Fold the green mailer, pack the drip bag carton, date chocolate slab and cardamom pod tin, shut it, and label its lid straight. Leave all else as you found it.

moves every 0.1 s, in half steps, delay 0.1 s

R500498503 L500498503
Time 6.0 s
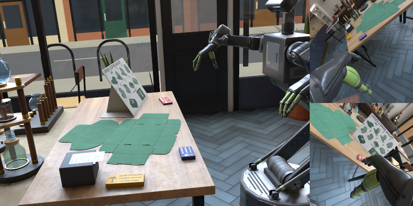C517 R564586684500600501400500494096t515488623i521606624m504606625r487607622l472604602e593554761 L620596511500600499600500507096t515512623i521394624m504394625r487393622l472396602e692592546

R500494503 L500492503
R502480501e500482497 L500480503e500482500
R502464501e500464497 L502462501e500464500
R500450503e500454497 L502448501e498454499
R500448503e500454497 L500446503e497454498
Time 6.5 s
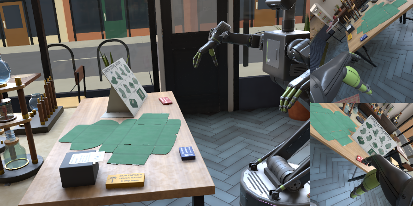C517 R564579684500600501400500493096t515488623i521606624m504606625r487607622l472604602e593547761 L620589511500600499600500507096t515512623i521394624m504394625r487393622l472396602e692585546

R500452503e500456497 L500452503e498456499
R502458501e500458497 L500456503e500458500
R502460501e498460499 L502458501e500460500
R502466501e498462499 L502464501e502464501
R500478503e500472500 L500476503e505472504
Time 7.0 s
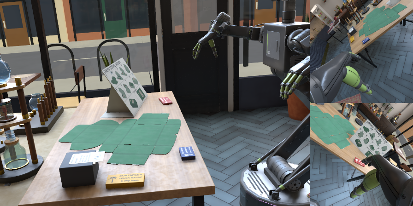C517 R564568684500600501400500493096t515488623i521606624m504606625r487607622l472604602e593536761 L620577511500600499600500507096t515512623i521394624m504394625r487393622l472396602e691574546

L500492503
hold
hold
hold
hold
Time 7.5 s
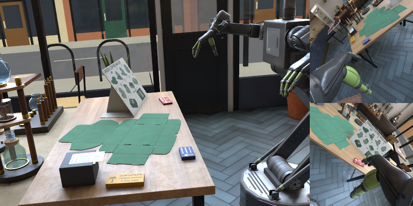C517 R564567684500600501400501494096t515488623i521606624m504606625r487607622l472604602e594535761 L620577511500600499600500507096t515512623i521394624m504394625r487393622l472396602e692572546

B501502500
B504507498
B509514496
B514522494
B519529492
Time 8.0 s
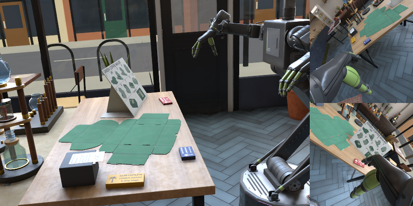C517 R562567681500600500400500495096t515488623i521606624m504606625r487607622l472604602e591534756 L615576507500600499600500506096t515512623i521394624m504394625r487393622l472396602e688572540

B524535490
B528541489
B530546488
B533550487
B536554485
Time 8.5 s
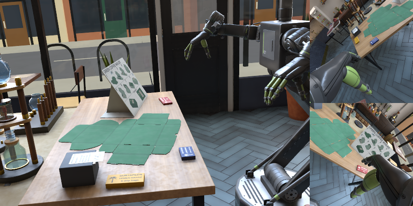C517 R548567661500600501400500499096t515488623i521606624m504606625r487607622l472604602e581534736 L594577485500600499600500501096t515512623i521394624m504394625r487393622l472396602e668572516

B537556485
B538558484
L500496503 B539558484
B539558484
B537557485
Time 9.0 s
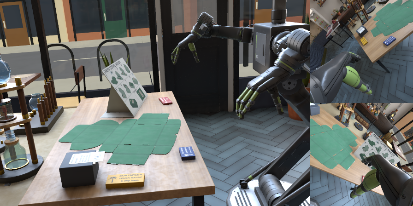C517 R528567637500600501400500505096t515488623i521606624m504606625r487607622l472604602e566534710 L564577458500600499600500495096t515512623i521394624m504394625r487393622l472396602e639572485

B536554485
B534550486
B531546488
B527542489
B523536490
